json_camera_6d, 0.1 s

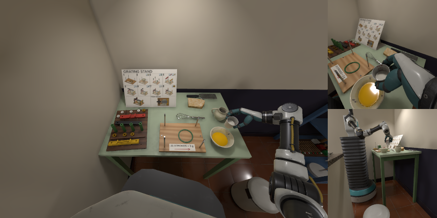R 394 75 634, -60 61 52, -36 -79 50, 48, tips 15 15 124, 21 78 125, 4 78 125, -13 73 122, -28 90 109. Base. Head 14 49. Camera 1549, 0 -66 -75
{"arm": {"position": [0.394, 0.075, 0.634], "rotation": [-0.710, -0.111, -0.695, -0.365, -0.786, 0.498], "gripper": 0.048, "thumb": [0.015, 0.015, 0.124], "index": [0.021, 0.078, 0.125], "middle": [0.004, 0.078, 0.125], "ring": [-0.013, 0.073, 0.122], "little": [-0.028, 0.090, 0.109]}, "base": [0.000, 0.000, 0.000], "head": [0.250, 0.851]}

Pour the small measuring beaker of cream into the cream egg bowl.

{"arm": {"position": [0.386, 0.088, 0.639], "rotation": [-0.671, 0.012, -0.741, -0.511, -0.732, 0.451], "gripper": 0.033, "thumb": [0.015, 0.028, 0.122], "index": [0.021, 0.071, 0.124], "middle": [0.004, 0.074, 0.124], "ring": [-0.012, 0.072, 0.122], "little": [-0.028, 0.090, 0.109]}, "base": [0.000, 0.000, 0.000], "head": [0.250, 0.851]}
